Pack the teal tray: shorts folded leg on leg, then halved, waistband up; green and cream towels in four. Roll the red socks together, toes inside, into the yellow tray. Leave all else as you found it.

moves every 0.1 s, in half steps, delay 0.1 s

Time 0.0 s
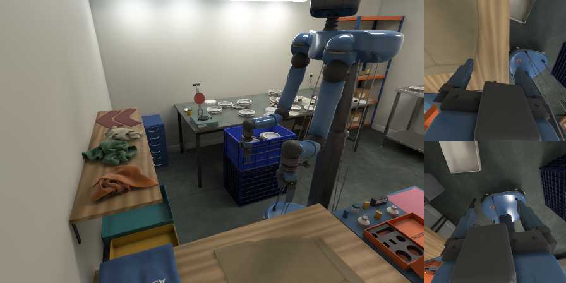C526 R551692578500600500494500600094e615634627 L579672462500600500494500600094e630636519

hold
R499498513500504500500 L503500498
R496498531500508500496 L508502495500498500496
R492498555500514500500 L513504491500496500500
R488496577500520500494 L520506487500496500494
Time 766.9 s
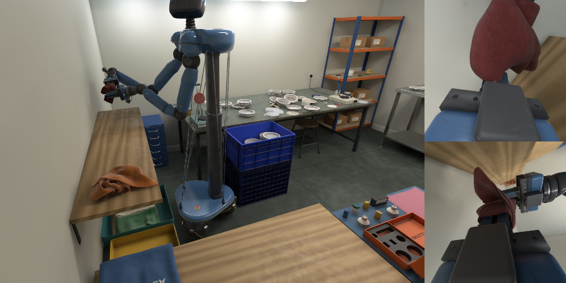C526 R318594655520537409598486516014e375611720 L317599640402513483505592539009e442632633

R497494514
R498494511
R497496509
R497496507
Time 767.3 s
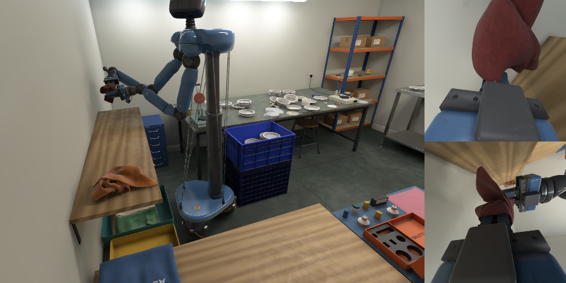C526 R318593657520538410598488517015e375611721 L317599640402513483505592540009e442632633

hold
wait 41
L502500499500500500509
L502498499
L502498499500502500517
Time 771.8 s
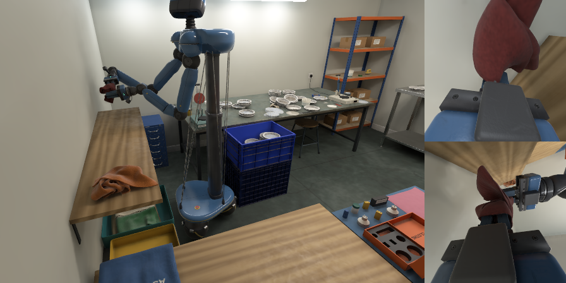C526 R318593657520538410598488517015e375610721 L317600640402513483505592540009e442632633

hold
L503498501497500499522
L501496502
L500496500500500500521
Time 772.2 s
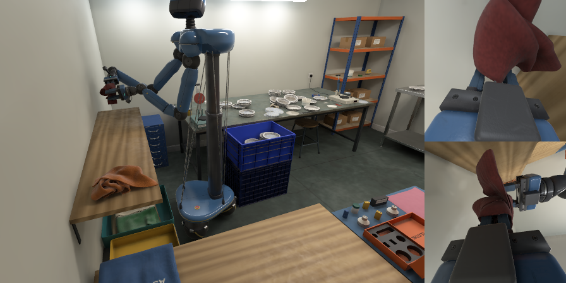C526 R317593658520538410598488517015e375610722 L317599640402513483506592539044e442632633

L502496499
L502496499500500500521
hold
L502496499500500500512
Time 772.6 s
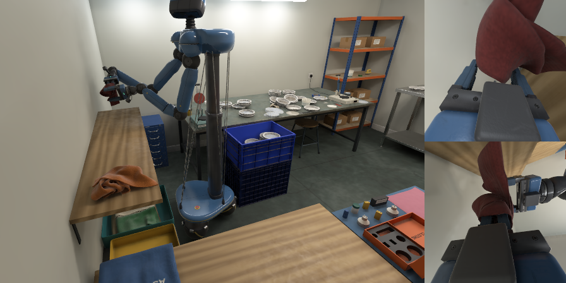C526 R317593658520538410598488517015e375610722 L317599640402513483506592539079e442632633

hold
hold
hold
hold
hold
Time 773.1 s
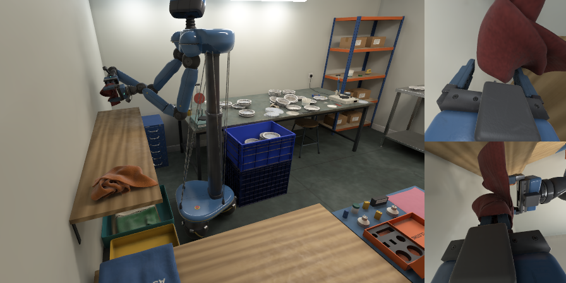C526 R317593658520538410598488517015e375610722 L317598640402513483506592539088e441632633

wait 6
L504498502
L507496507
L510494512
L510492515
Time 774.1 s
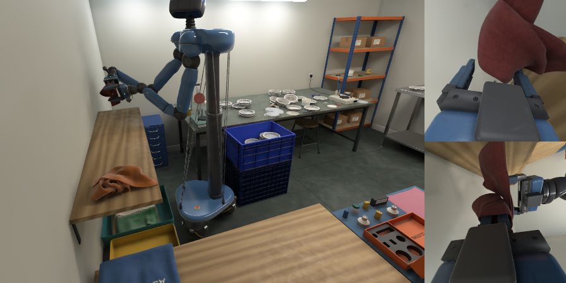C526 R317593658520538410598488517015e375610722 L318598641402513483506592539088e442632634

L508492516
L505492518501500502500
L500492519
L496494519
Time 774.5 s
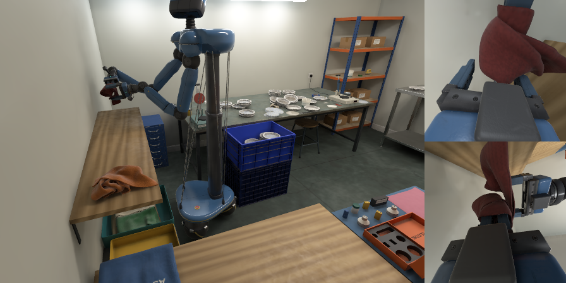C526 R318593658520538410598488517015e375610722 L320596644402513483505592539088e442632635

L493494519
L492494517
L491496515
L488496515500502500495
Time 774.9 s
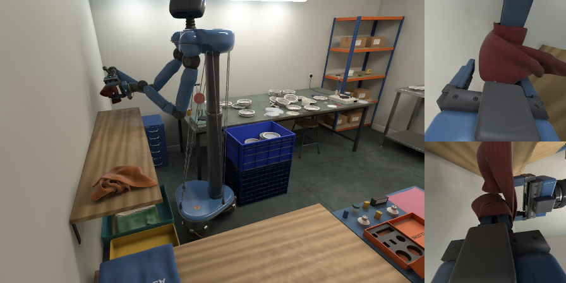C526 R317593658520538410598488517015e375610722 L318595648402513483505592539088e439631636

L485496510
L483500506500500500492
L485500503
L491500501
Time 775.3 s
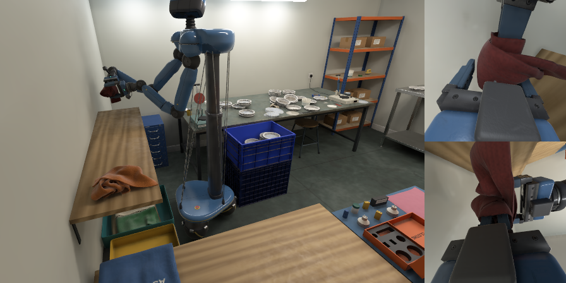C526 R317593658520538410598488517015e375610722 L314595650402513484506592539084e436630638

L497500499
hold
hold
hold
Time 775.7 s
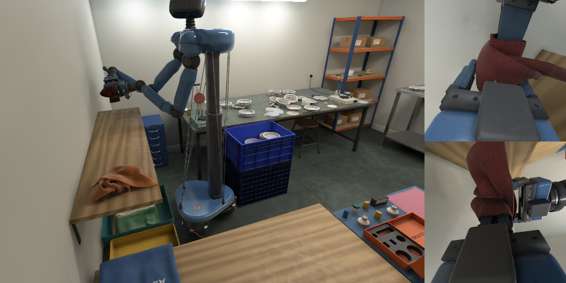C526 R317593658520538410598488517015e375610722 L313595650402513484506592539080e435629638

L500500500
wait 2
L500498500
hold
L500500500500500500486
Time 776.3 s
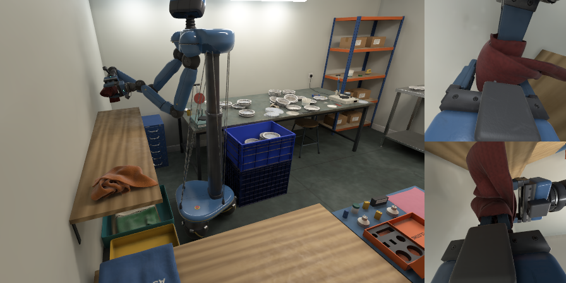C526 R317593658520538410598488517015e375610722 L313595650402513484506592539080e435629638

hold
hold
hold
hold
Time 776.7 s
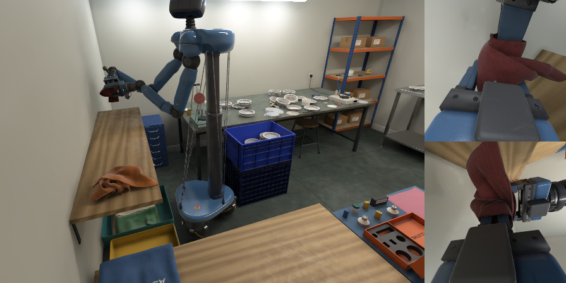C526 R317593658520538410598488517015e375610722 L313595650402513484506592539066e435629638

hold
L503498501500500500490
L503498501500500500490
L500498500500500500495
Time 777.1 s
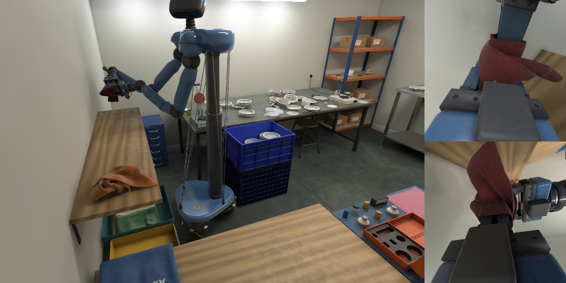C526 R317593658520538410598488517015e375610722 L313595650402513484506592539056e435629638

L500500500
hold
hold
hold
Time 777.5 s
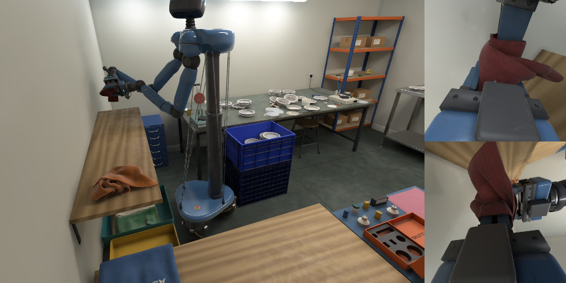C526 R317593658520538410598488517015e375610722 L313595650402513484506592539053e435629638

hold
L502498499500500500490
L500498500500500500490
L500498500500500500496
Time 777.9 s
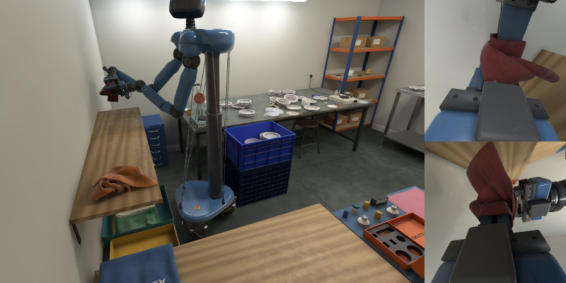C526 R317593658520538410598488517015e375610722 L313595650402513484506592539041e435629638

hold
hold
hold
L502498499500500500490
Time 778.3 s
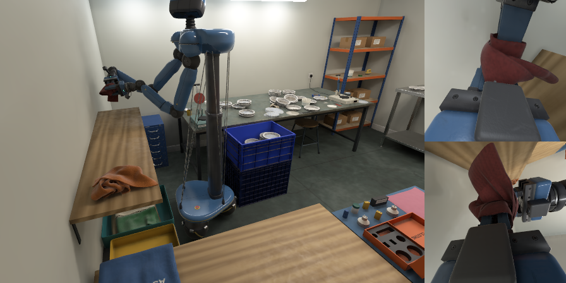C526 R317593658520538409598489517015e375610722 L313595650402513484506592539037e435629638

L500498500500500500490
L501500502500500500494
hold
hold
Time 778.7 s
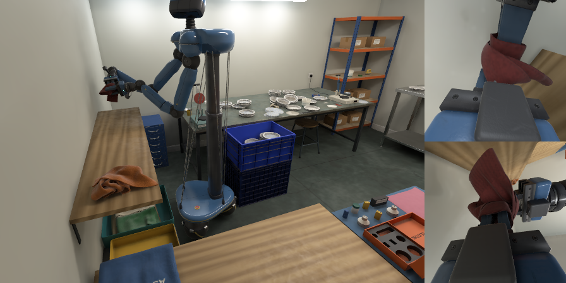C526 R317593658520538410598489517015e375610722 L313595650402513484506592539025e435629638

hold
hold
L500498500501500502496
L500498500501500502509
hold
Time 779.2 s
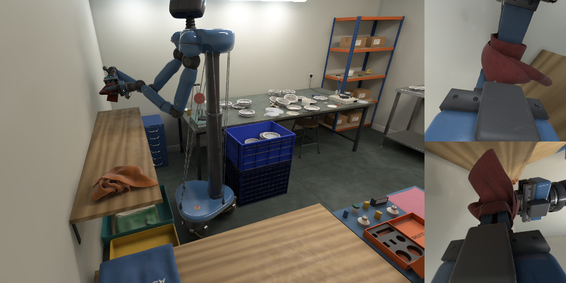C526 R317593658520538410598489517015e375610722 L313595650402513484506592539023e435629638

hold
hold
hold
hold
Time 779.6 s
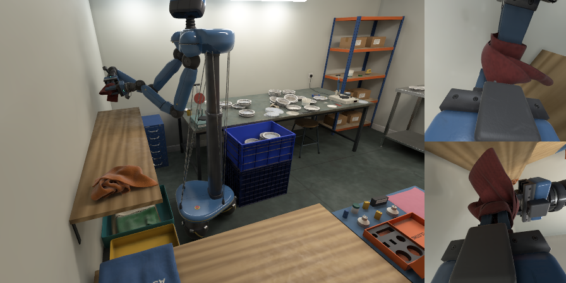C526 R317593658520538410598489517015e374610722 L313595650402513484505592539025e435629638

hold
hold
hold
hold
